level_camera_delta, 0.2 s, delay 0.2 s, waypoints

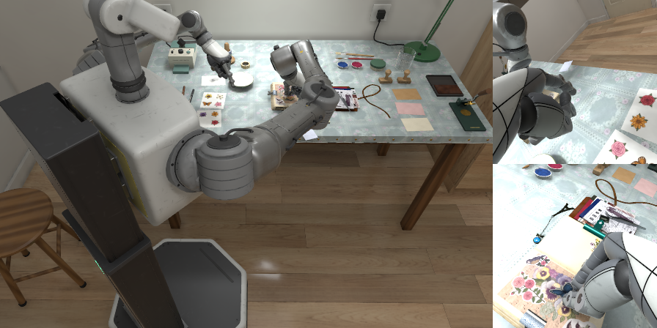R 168 872 1163, -27 92 29, 96 24 16, 0, tips 17 43 134, 18 56 135, 7 47 73, -11 44 65. L -104 811 1168, 7 99 -10, -84 11 52, 0, tips 27 -85 101, 31 -119 131, 6 -44 70, -10 -41 64. Camera 1666, 0 75 67, 100 0 0

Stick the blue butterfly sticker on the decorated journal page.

R497501496494499527500t501505498i501496499m500500500r500500500 L583499539501499500500t500500501i500500500m501500499r500500500
